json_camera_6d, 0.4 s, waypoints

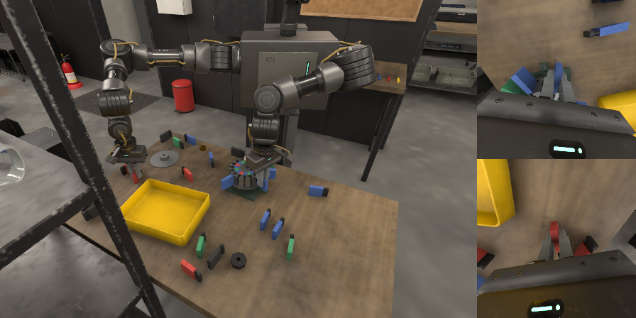R -383 59 951, 1 80 60, -100 1 1, 11. L 80 74 843, 2 80 60, -78 39 -49, 11. Base. Camera 641, -1 -80 -60
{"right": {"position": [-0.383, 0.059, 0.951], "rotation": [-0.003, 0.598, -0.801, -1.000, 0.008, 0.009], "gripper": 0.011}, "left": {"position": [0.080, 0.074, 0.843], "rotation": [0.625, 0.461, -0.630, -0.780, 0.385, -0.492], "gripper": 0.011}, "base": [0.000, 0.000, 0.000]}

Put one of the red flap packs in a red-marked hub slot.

{"right": {"position": [-0.384, 0.059, 0.951], "rotation": [-0.003, 0.598, -0.802, -1.000, 0.008, 0.009], "gripper": 0.000}, "left": {"position": [0.080, 0.080, 0.847], "rotation": [0.625, 0.461, -0.629, -0.780, 0.385, -0.493], "gripper": 0.026}, "base": [0.000, 0.000, 0.000]}
